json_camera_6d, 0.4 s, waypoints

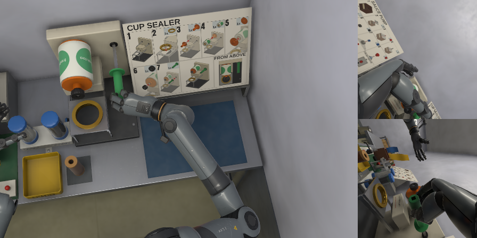R -187 -63 1302, -54 -36 76, -80 -7 -60, 20, tips 16 28 123, 25 65 124, 6 64 125, -14 43 56. L -456 6 1093, 73 -67 9, 66 67 -35, 96, tips 17 13 122, 29 -106 123, 6 -107 125, -18 -107 121. Base. Camera 2228, 1 -36 -93
{"right": {"position": [-0.187, -0.063, 1.302], "rotation": [-0.268, 0.931, 0.249, -0.798, -0.070, -0.598], "gripper": 0.020, "thumb": [0.016, 0.028, 0.123], "index": [0.025, 0.065, 0.124], "middle": [0.006, 0.064, 0.125], "ring": [-0.014, 0.043, 0.056]}, "left": {"position": [-0.456, 0.006, 1.093], "rotation": [-0.172, -0.317, -0.933, 0.659, 0.667, -0.348], "gripper": 0.096, "thumb": [0.017, 0.013, 0.122], "index": [0.029, -0.106, 0.123], "middle": [0.006, -0.107, 0.125], "ring": [-0.018, -0.107, 0.121]}, "base": [0.000, 0.000, 0.000]}

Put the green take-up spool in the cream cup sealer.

{"right": {"position": [-0.193, -0.103, 1.315], "rotation": [-0.269, 0.930, 0.250, -0.798, -0.070, -0.598], "gripper": 0.005, "thumb": [0.022, 0.067, 0.105], "index": [0.023, 0.045, 0.116], "middle": [0.006, 0.044, 0.115], "ring": [-0.013, 0.042, 0.057]}, "left": {"position": [-0.456, 0.006, 1.093], "rotation": [-0.172, -0.317, -0.933, 0.658, 0.667, -0.348], "gripper": 0.096, "thumb": [0.017, 0.013, 0.122], "index": [0.029, -0.106, 0.124], "middle": [0.006, -0.107, 0.125], "ring": [-0.018, -0.107, 0.121]}, "base": [0.000, 0.000, 0.000]}
